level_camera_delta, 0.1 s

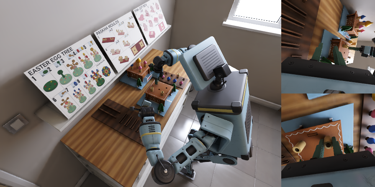R 130 879 944, 0 100 0, 51 0 86, 24. L 1 835 644, -14 66 74, 37 -66 65, 33. Base. Camera 1858, -1 74 68, 100 1 0

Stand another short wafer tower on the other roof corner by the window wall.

R500506500500500500499 L500500500
